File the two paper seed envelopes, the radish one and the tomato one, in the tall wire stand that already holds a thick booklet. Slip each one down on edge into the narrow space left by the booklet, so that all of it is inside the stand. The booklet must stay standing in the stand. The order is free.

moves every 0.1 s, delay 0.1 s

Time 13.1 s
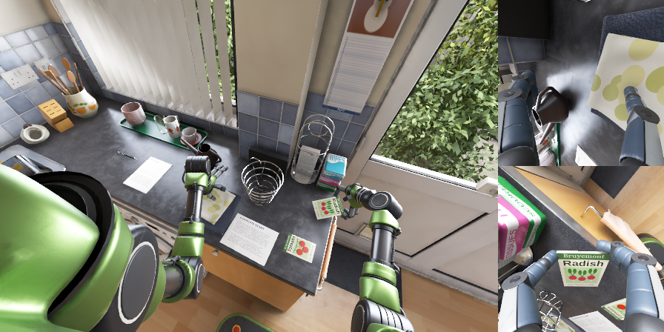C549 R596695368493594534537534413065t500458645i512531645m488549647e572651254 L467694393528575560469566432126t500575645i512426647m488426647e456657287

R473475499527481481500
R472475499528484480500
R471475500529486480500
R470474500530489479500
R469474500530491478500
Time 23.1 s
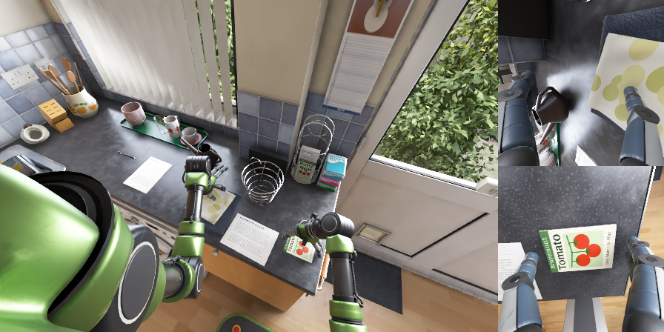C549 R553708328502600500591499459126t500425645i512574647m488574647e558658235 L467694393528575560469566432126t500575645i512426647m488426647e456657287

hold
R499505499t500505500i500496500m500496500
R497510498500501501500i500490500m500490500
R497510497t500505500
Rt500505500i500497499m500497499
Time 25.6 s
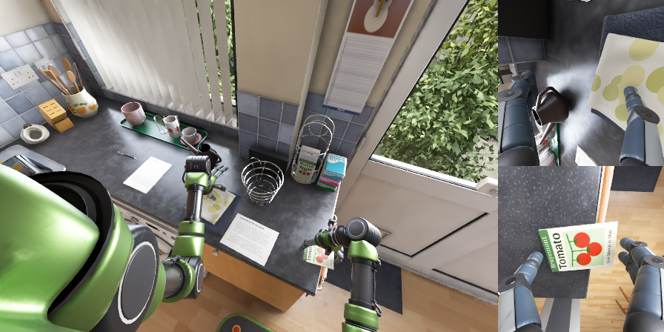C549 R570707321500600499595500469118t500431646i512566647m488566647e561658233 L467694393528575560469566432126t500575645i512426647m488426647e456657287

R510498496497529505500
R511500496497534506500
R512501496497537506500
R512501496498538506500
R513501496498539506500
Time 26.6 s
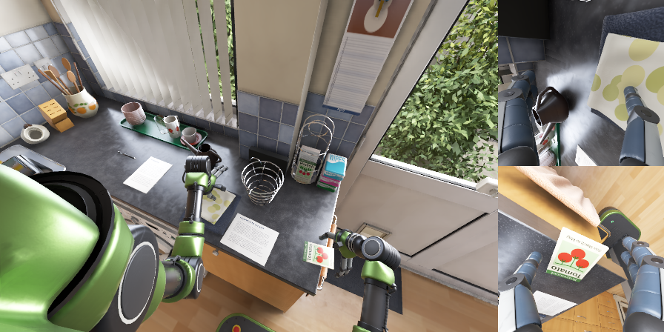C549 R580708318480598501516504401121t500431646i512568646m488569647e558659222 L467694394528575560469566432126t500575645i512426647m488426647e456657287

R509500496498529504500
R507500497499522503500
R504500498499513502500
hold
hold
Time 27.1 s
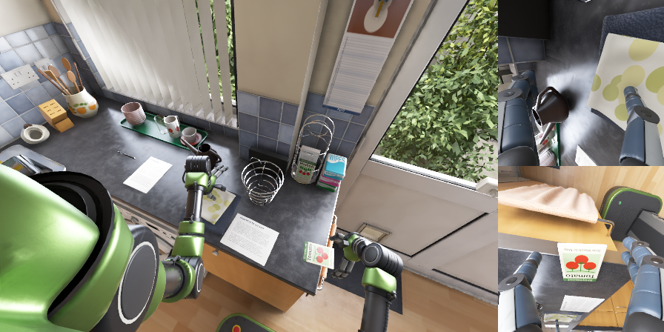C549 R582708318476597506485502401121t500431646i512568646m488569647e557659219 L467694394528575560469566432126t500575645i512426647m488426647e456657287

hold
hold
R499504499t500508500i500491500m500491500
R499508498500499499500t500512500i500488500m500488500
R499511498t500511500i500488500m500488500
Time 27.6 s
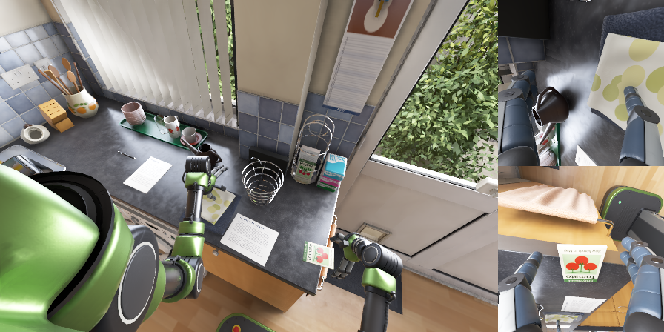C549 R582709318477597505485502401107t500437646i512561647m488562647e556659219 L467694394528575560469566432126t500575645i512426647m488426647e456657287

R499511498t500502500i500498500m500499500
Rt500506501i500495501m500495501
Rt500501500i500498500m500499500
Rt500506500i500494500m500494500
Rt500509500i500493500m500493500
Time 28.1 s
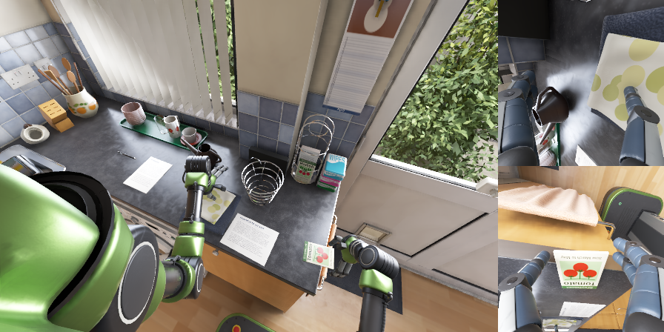C549 R582712317477597505485502401093t500444646i512554647m488555647e556659218 L467694394528575560469566432126t500575645i512426647m488426647e456657287

Rt500501500i500499500m500499500
Rt500501500i500497500m500498500
Rt500507500i500490500m500491500
Rt500510499m500489499
R500500499t500510500i500490500m500489500
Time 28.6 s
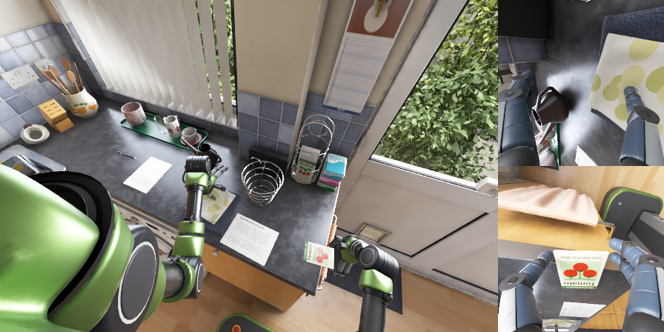C549 R582712317477597505485502401075t500453646i512544647m488547647e556659218 L467694394528575560469566432126t500575645i512426647m488426647e456657287

Rt500498500i500495500m500501500
Rt500502500i500499500m500497500
Rt500508499i500497499m500493499
Rt500514498i500493499m500488499
R500498499501499500500t500514499i500493499
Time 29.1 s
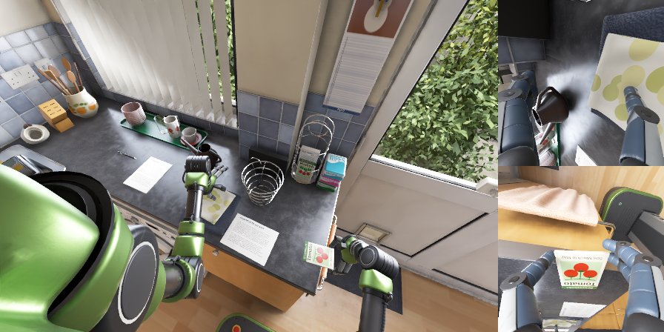C549 R582713317477597505485502401070t500456645i512537646m488547646e556659218 L467694394528575560469566432126t500575645i512426647m488426647e456657287

R499492501503495499500t500514498i500492499m500484499
R498485503506490497500t500514499i500494499m500481499
R496476507510483494500i500495500
R495471510513477492500i500497500m500480499
R493469515517474490500
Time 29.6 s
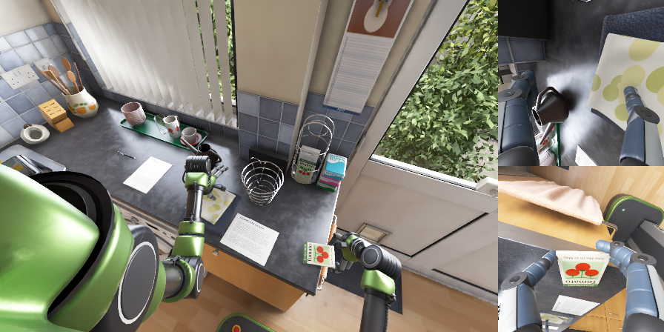C549 R581706320482598511504512401064t500458645i512529645m488549646e556659218 L467694394528575560469566432126t500575645i512426647m488426647e456657287

R491470518520472488500t500512499m500483499
R489472521523473487500t500511499i500501500
R489474523526474486500t500510499i500502500m500484499
R488475525528476485500t500509499
R488476526530478484500m500485500
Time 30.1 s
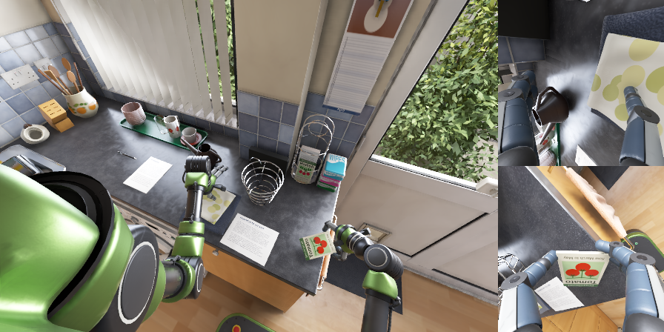C549 R577693330492592539547539420064t500458645i512530646m488549646e555659216 L467694394528575560469566432126t500575645i512426647m488426647e456657287

R487476528531480483500t500510499m500481499
R487476529533483482500t500512499i500499500m500480499
R486475531534487481500i500498500
R486474531535491480500
R485473533534495479500
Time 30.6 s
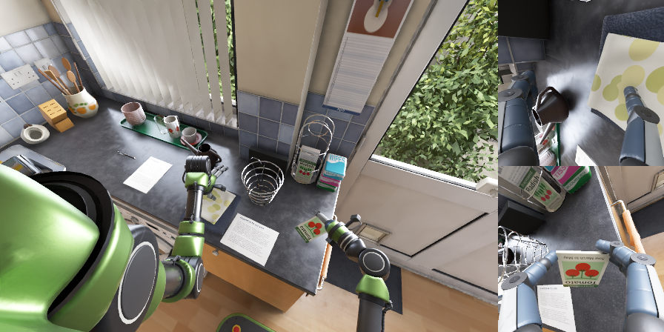C549 R571682345500564577575551458064t500458645i512529645m488549646e554659213 L467694394528575560469566432126t500575645i512426647m488426647e456657287

R484472534534498478500m500483499
R483471537533502477500t500511499i500501500
R483470539532506475500t500510499m500484499
R482472540529510474500t500509499i500502500
R481475540526513473500
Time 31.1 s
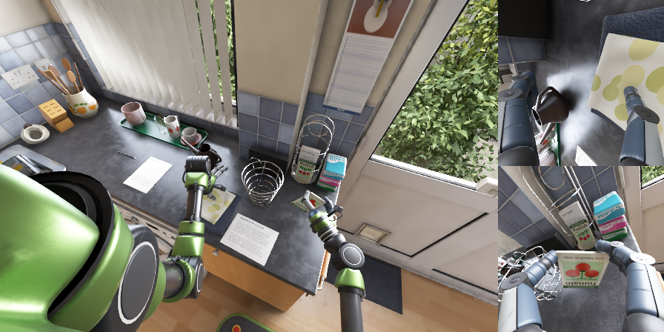C549 R564669362518517597590536477064t500458645i512529645m488549646e556659219 L467694394528575560469566432126t500575645i512426647m488426647e456657287

R481481538521514472500m500482499
R481486537516515472500t500512499i500499500m500480499
R482491535512515472500i500498500
R482495534509514472500t500513499
R484499529505511475500
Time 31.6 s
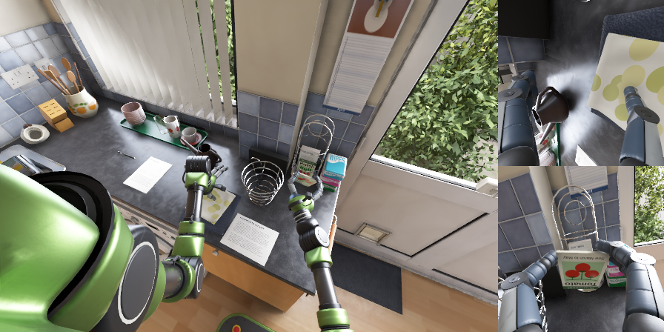C549 R557662379538481590592504462064t500458645i512529645m488549646e555658237 L467694393528575560469566432126t500575645i512426647m488426647e456657287

R487500522502508480500t500512499m500483499
R492500513500505487500t500511499i500501500m500484499
Rt500510499i500502500
R499499500500501498500t500509499m500485499
Rm500485500
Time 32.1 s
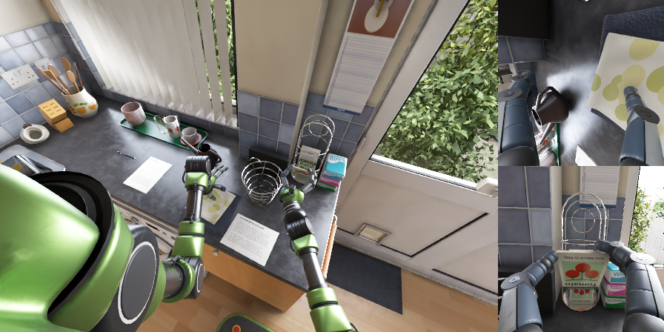C549 R553662385541472587588488454064t500458645i512530646m488549646e554656245 L467694393528575560469566432126t500575645i512426647m488426647e456657287

Rt500510499m500481499
Rt500512499i500499500m500480499
R501499500i500498500
R506499508501500500500
R511499517502501500500i500499500m500481499
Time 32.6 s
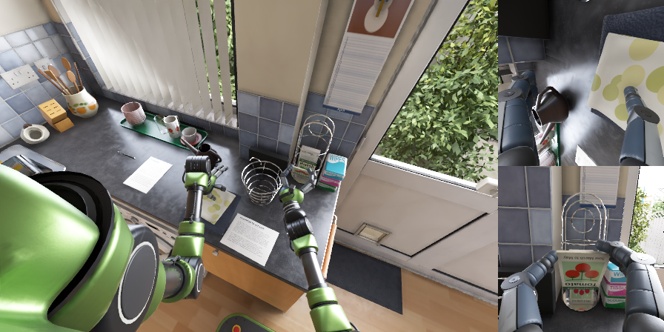C549 R553662386541472587588488454064t500458645i512529645m488549646e554655246 L467694393528575560469566432126t500575645i512426647m488426647e456657287

R516499526t500511499m500483499
R518500530501502499500
R517502529t500510499i500502500m500484499
R514504526500501500500t500509499
R511509520497500502500t500509500m500485500
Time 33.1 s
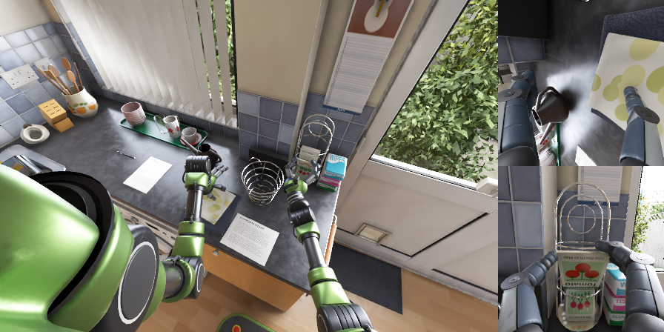C549 R560663398543470585587488452064t500458645i512529646m488549646e555649260 L467694393528575560469566432126t500575645i512426647m488426647e456657287

R508513515493500504500t500510499m500482499
R506515513489499505500t500512499i500499500m500480499
R506512512486500507500i500498500
R506509511486500507500
R506505508488500506500
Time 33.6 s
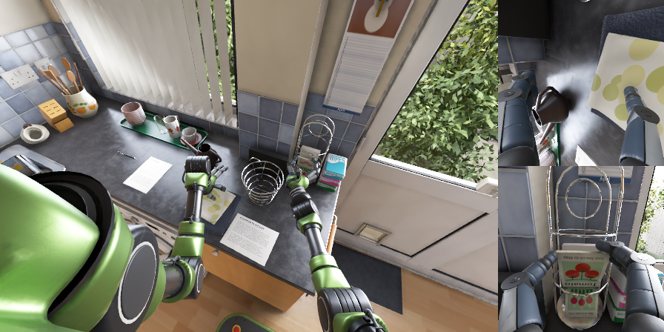C549 R563669406544487589588488455064t500458645i512529645m488549646e556647266 L467694393528575560469566432126t500575645i512426647m488426647e456657287

R505504506489500505500m500482499
R505503505490500504500t500511499i500501500m500483499
R504503505491500504500m500484499
R504505505491500504500t500510499
R503506505491500505500i500501500m500483499
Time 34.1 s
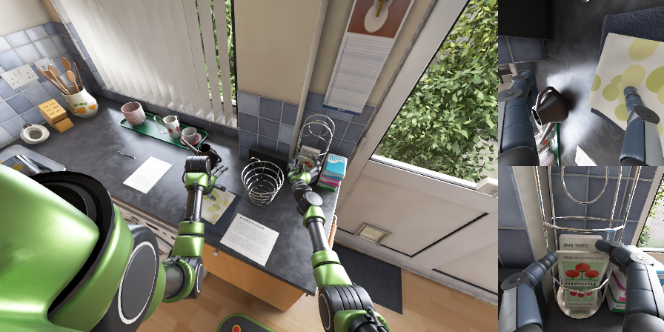C549 R565672409544503590589486457064t500458645i512529645m488549646e556646267 L467694393528575560469566432126t500575645i512426647m488426647e456657287

R503506505490500505500m500481499
R504509506489500506500
R505513506487500506500t500512499i500499500
R505518506487501506500
R505519505488501506500m500480499
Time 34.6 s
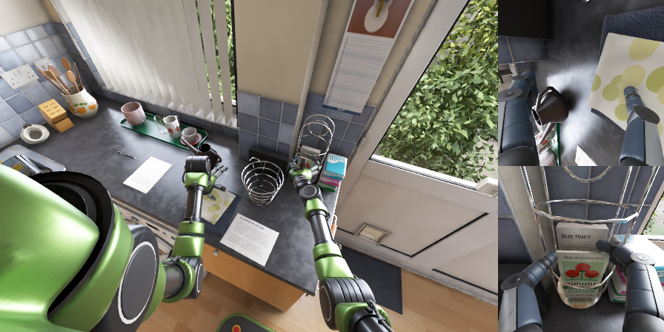C549 R566677412543522588590487459064t500458645i512529645m488549646e557643271 L467694393528575560469566432126t500575645i512426647m488426647e456657287

R503517504491500504500m500481499
R502513502494500503500m500483499
R501510500496500502500t500511499
R501508499i500501500m500484499
R501505499498500501500t500510499
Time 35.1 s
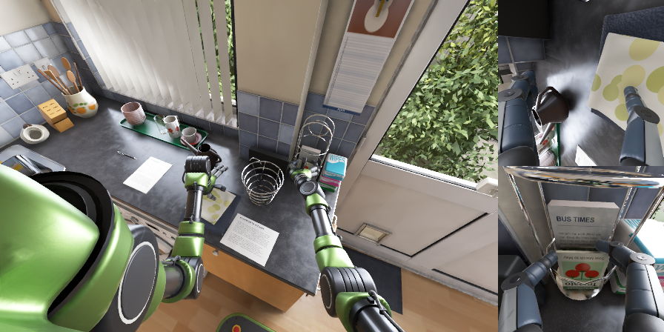C549 R567684413542532585591487460064t500458645i512529645m488549646e558640275 L467694393528575560469566432126t500575645i512426647m488426647e456657286

Rm500483499
Rm500482499
hold
Rt500512499i500499500m500481499
hold
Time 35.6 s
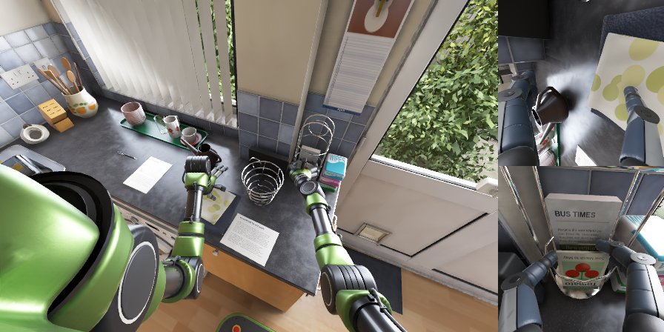C549 R567685414542533584591487460064t500458645i512529646m488549646e558639276 L467694393528575560469566432126t500575645i512426647m488426647e456657286

hold
hold
R501498497t500511499m500483499
hold
Rt500510499i500501500m500484499
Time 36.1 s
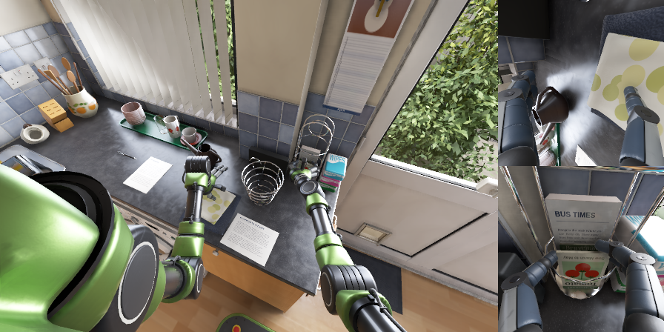C549 R567685413542533584591487460064t500458645i512529645m488549646e558640276 L467694393528575560469566432126t500575645i512426647m488426647e456657286

R500498498
hold
Rm500482499
Rt500506500m500490500
Rt500501500m500499500
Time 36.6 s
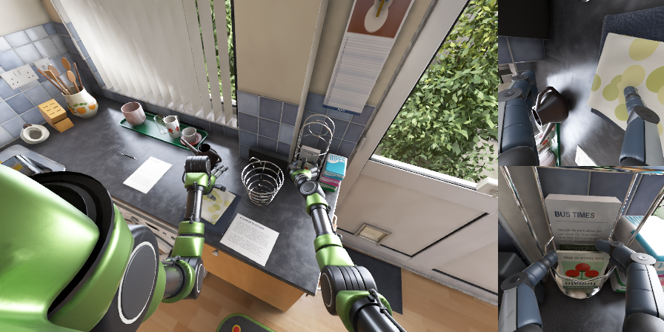C549 R567685413542533584591487460065t500457645i512529646m488549646e558640276 L467694393528575560469566432126t500575645i512426647m488426647e456657286

R501499498t500499500i500501500m500501500
Rt500497500i500503500m500503500
Rt500496500i500504500m500503500
Rt500493500i500511500m500506500
Rt500496500i500516501m500504500
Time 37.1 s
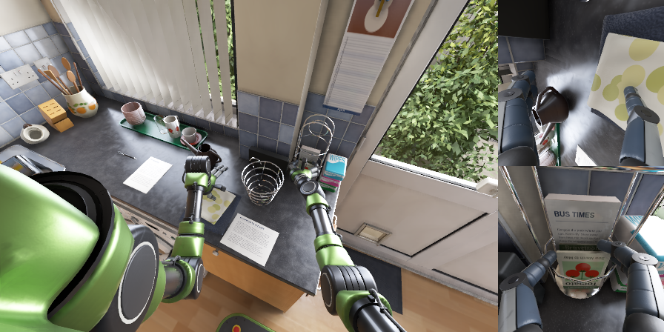C549 R567685413542533584591487460073t500453645i512534646m488553646e558639276 L467694393528575560469566432126t500575645i512426647m488426647e456657286

Ri500514501m500500501
Rt500499500m500496500
Ri500504500
Rm500496500
R501498498t500498500m500496500
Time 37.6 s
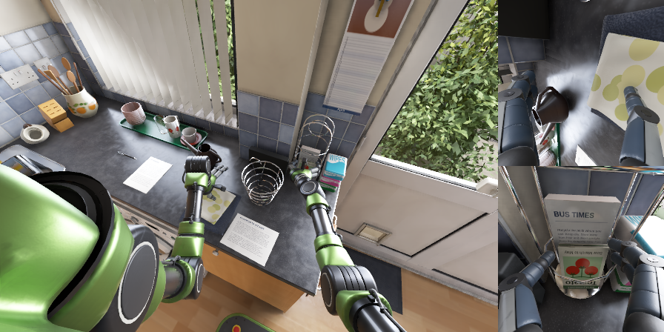C549 R567685413542533584591487460081t500451645i512548647m488551646e558639276 L467694393528575560469566432126t500575645i512426647m488426647e456657286

hold
hold
R500497495
R497496490
R495493484501500500500
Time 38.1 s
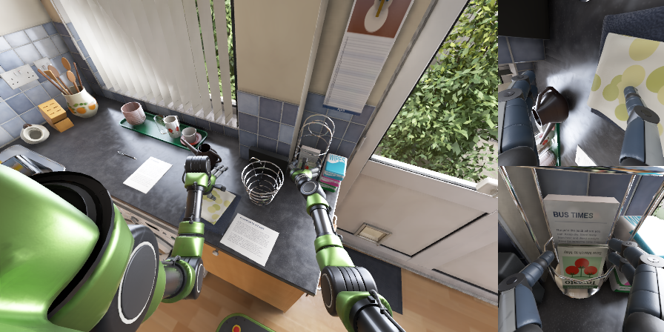C549 R567685412542533584591487460081t500450645i512548646m488548647e558641274 L467694393528575560469566432126t500575645i512426647m488426647e456657286

R493490479t500501500
R493486473t500501500
R494483467
R498479461
R504475455
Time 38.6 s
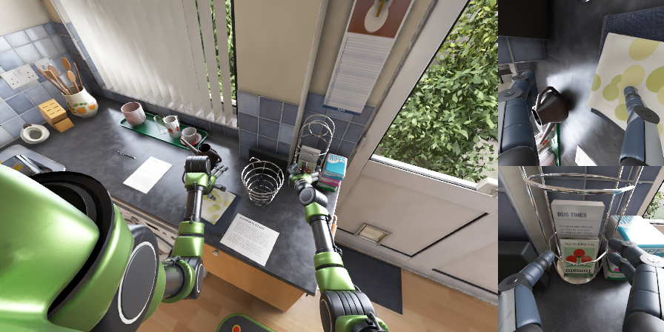C549 R564679401542533585591487460081t500450645i512548646m488548647e557650260 L467694393528575560469566432126t500575645i512426647m488426647e456657286

R508472451
R511472450
R511475455
R509480464
R506486475
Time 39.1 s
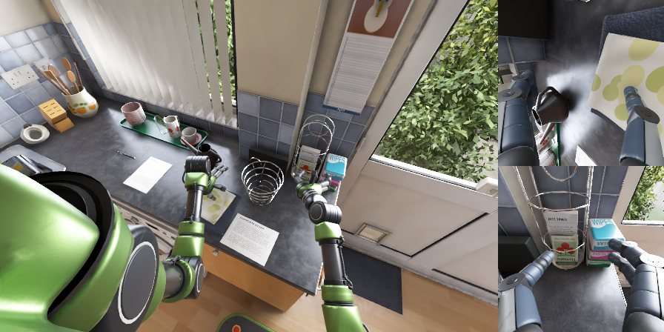C549 R568668382542533585591487460081t500451645i512548646m488548647e557657241 L467694393528575560469566432126t500575645i512426647m488426647e456657287

hold
hold
hold
hold
R500498498
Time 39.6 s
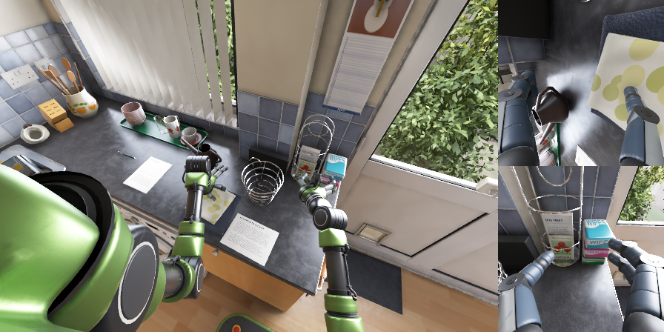C549 R569666378542533585591487460081t500451645i512548646m488548647e557657238 L467694393528575560469566432126t500575645i512426647m488426647e456657287

hold
hold
hold
hold
hold
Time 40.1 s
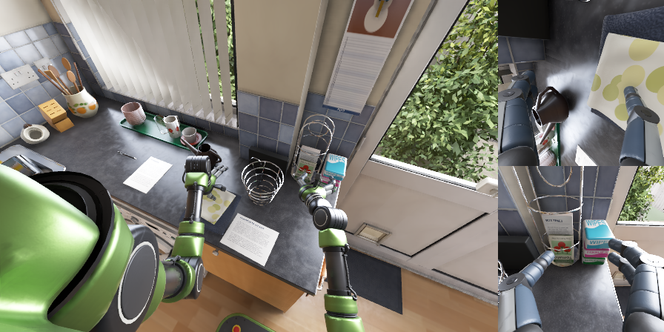C549 R569666378542533585591487460081t500451645i512548646m488548647e557657238 L467694393528575560469566432126t500575645i512426647m488426647e456657287

hold
hold
hold
hold
hold
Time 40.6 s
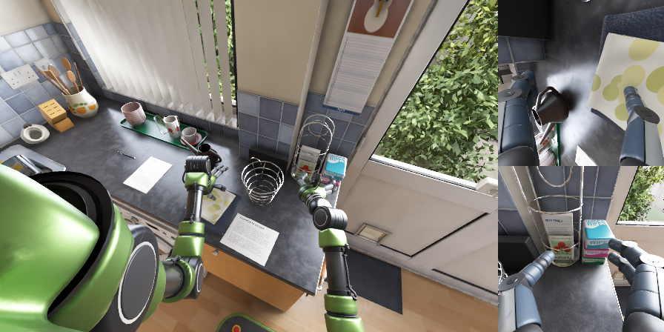C549 R569666378542532585591487460081t500451645i512548646m488548647e557657238 L467694393528575560469566432126t500575645i512426647m488426647e456657287

hold
hold
hold
hold
hold
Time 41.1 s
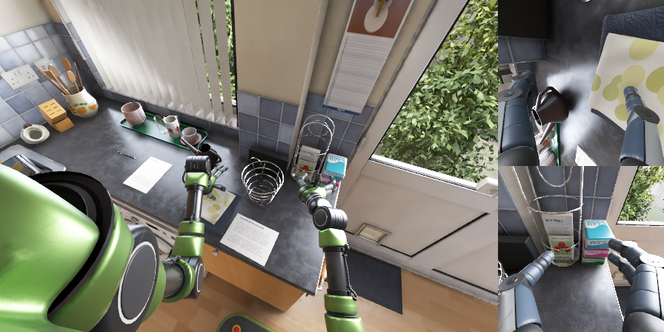C549 R569666378542533585591487460081t500451645i512548646m488548647e557657238 L467694393528575560469566432126t500575645i512426647m488426647e456657287

done
